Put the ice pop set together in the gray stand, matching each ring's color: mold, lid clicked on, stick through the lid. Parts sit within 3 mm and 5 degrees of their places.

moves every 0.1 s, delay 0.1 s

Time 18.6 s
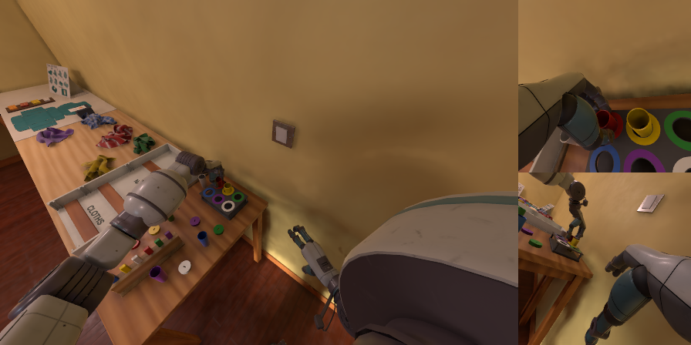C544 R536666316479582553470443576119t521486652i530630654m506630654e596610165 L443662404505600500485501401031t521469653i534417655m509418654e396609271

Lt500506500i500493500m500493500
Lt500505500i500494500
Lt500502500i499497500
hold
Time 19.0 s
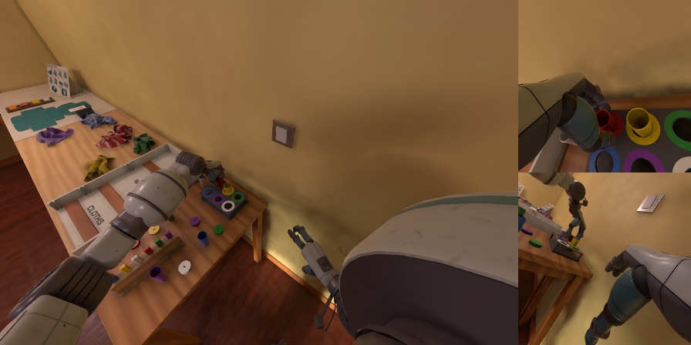C544 R536666316479582553470443576119t521486652i530630654m506630654e596609165 L443663404505600500485501401042t521474653i534411655m509412654e396609271

hold
L500495500
L500487500
L497477501t501503500i500497500m500497500e492489503
L492471502t501504500i500496500m500496500e490485504
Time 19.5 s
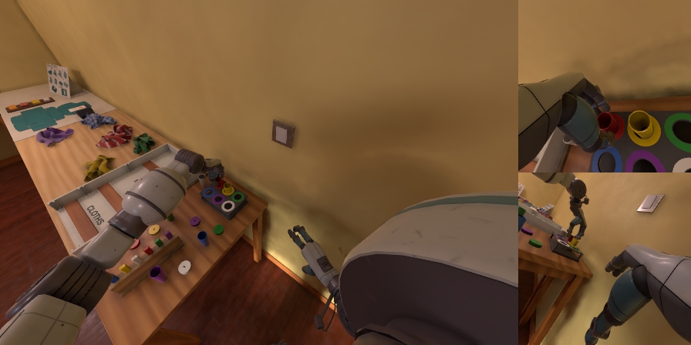C544 R536666316479582553470443576119t521486652i530630654m506630654e596609165 L443659404505600500485501401042t521474653i533411655m509411654e396608271

L482476507500500501500e491485505
L469490512500500502500t500502500e493487505
L462503514500499502500
L461505514500499503500
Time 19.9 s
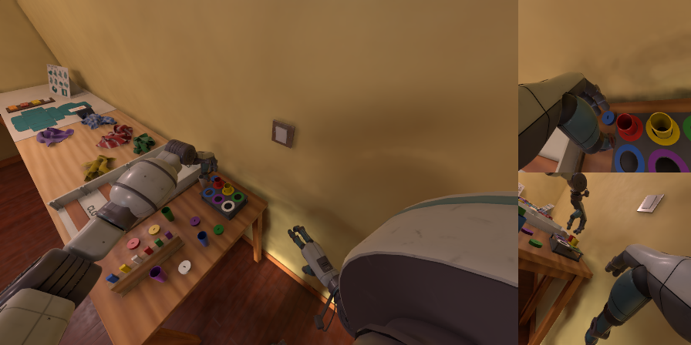C544 R536666316479582553470443576119t521486652i530630654m506630654e596609165 L432651408503600500486500401049t522477653i533407655m509407654e392602273

L469505512
L478504508500500502500
L488502504
L495501502
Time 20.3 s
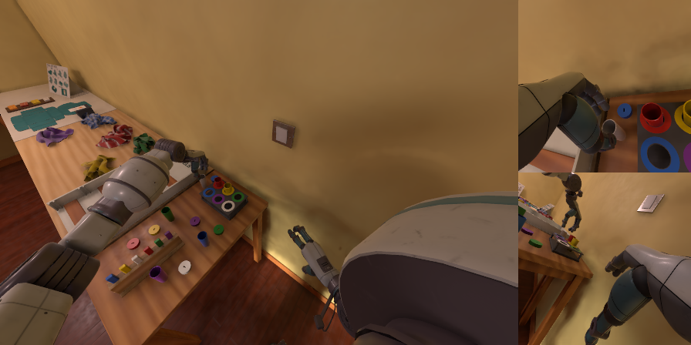C544 R536666316479582553470443576119t521486652i530630654m506630654e596609165 L420653412500600500486500401050t522477653i533407655m509407654e392599275

hold
hold
hold
L500509500
L500518500t500498500i500502500m500501500
